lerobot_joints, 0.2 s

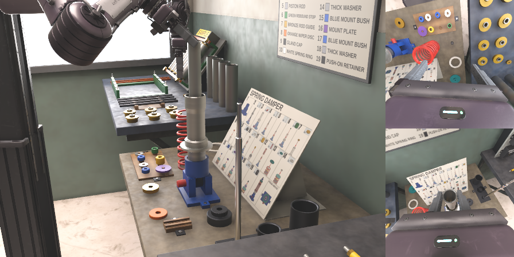R joints 33 35 -69 134 -1 -97 -106, 430 -38 460, 72 0 -69, -1 -100 0, 36. L joints 83 67 -106 115 -70 -12 136, 382 289 321, 0 0 -100, 0 100 0, 110. Torso joints 944. Base. Camera 424 -1138 575, 0 95 -31, 100 -1 -3
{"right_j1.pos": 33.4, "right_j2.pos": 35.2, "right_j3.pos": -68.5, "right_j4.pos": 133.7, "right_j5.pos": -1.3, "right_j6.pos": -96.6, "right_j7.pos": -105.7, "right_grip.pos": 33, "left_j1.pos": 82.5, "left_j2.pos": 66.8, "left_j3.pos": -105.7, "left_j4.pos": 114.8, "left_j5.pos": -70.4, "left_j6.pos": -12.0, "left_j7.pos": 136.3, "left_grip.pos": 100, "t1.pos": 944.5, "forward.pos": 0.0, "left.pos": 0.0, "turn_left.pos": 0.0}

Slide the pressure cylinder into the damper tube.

{"right_j1.pos": 36.1, "right_j2.pos": 37.1, "right_j3.pos": -73.5, "right_j4.pos": 131.8, "right_j5.pos": -3.2, "right_j6.pos": -93.7, "right_j7.pos": -99.7, "right_grip.pos": 21, "left_j1.pos": 82.5, "left_j2.pos": 66.9, "left_j3.pos": -105.7, "left_j4.pos": 114.8, "left_j5.pos": -70.4, "left_j6.pos": -12.0, "left_j7.pos": 136.3, "left_grip.pos": 100, "t1.pos": 944.7, "forward.pos": 0.0, "left.pos": 0.0, "turn_left.pos": 0.0}
